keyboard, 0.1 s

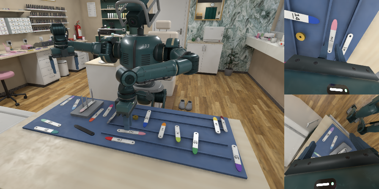R -426 261 883, 0 100 0, 79 0 62, 110. L -57 395 543, 0 100 0, -25 0 -97, 22. Base. Camera 442, 0 43 90, 100 0 0

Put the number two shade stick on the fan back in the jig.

L> a3 f4 w1 q1 z3
